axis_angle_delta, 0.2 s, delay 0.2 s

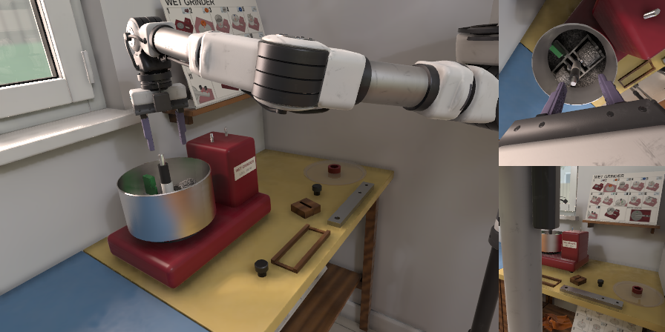R 856 21 278, 0 0 -100, -76 -65 0, 60. Base. Camera 447 638 498, 31 -87 -38, -95 -30 -8

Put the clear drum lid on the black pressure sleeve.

position: -5.4 -8.3 0.7; rotation: 0.69 0.68 0.25 0.1; gripper: 6.4
base: 0.0 0.0 0.0
